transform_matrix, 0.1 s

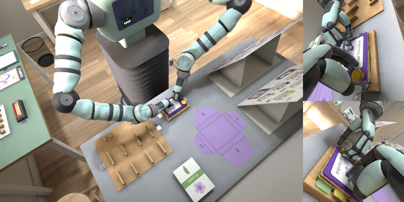R 386 -54 32, 4 42 -91, 8 90 42, 0, tips 18 37 68, 14 42 105, 5 37 63. L 355 25 36, 1 0 -100, -55 83 0, 33, tips 15 -17 104, 20 -63 105, 4 -63 105. Base. Camera 714 -304 819, -45 22 -86, 57 82 -9
right matrix: -0.996 0.079 0.039 0.386 0.088 0.902 0.422 -0.054 -0.002 0.424 -0.906 0.032; gripper: 0.000; thumb: 0.018 0.037 0.068; index: 0.014 0.042 0.105; middle: 0.005 0.037 0.063
left matrix: -0.832 -0.555 0.005 0.355 -0.555 0.832 0.004 0.025 -0.007 0.000 -1.000 0.036; gripper: 0.033; thumb: 0.015 -0.017 0.104; index: 0.020 -0.063 0.105; middle: 0.004 -0.063 0.105
base: 0.000 0.000 0.000

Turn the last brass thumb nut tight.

right matrix: -0.996 0.079 0.038 0.385 0.088 0.903 0.420 -0.054 -0.001 0.422 -0.907 0.030; thumb: 0.018 0.038 0.068; index: 0.013 0.045 0.105; middle: 0.005 0.036 0.063
left matrix: -0.786 -0.618 0.004 0.356 -0.618 0.786 0.005 0.024 -0.006 0.001 -1.000 0.037; gripper: 0.032; thumb: 0.013 -0.018 0.104; index: 0.020 -0.062 0.105; middle: 0.005 -0.062 0.105
